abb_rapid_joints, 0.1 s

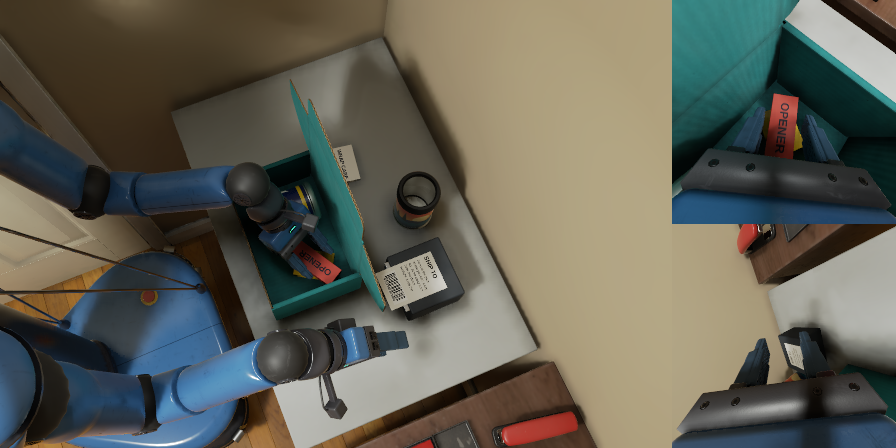R joints 10 1 131 0 -83 -90, 548 -302 174, 75 -14 -64, -63 12 -77, 44. L joints -27 8 105 22 -80 148, 500 -89 56, 30 -56 -77, -88 -48 0, 52. Torso joints 627. Base. Camera 400 -407 1301, 13 28 -95, 92 -40 0
T_ROB_R: MoveAbsJ [10.4,1.5,131.4,-0.3,-82.7,-89.8], vmax, fine, tool0;
T_ROB_R: g_MoveTo 43.8;
T_ROB_L: MoveAbsJ [-26.8,8.2,104.8,21.9,-79.5,147.8], vmax, fine, tool0;
T_ROB_L: g_MoveTo 52.3;
Set_torso [626.6];
Set_base [0.0,0.0,0.0];

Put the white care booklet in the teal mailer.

T_ROB_L: MoveAbsJ [-26.9,10.6,110.0,21.5,-86.3,150.6], vmax, fine, tool0;
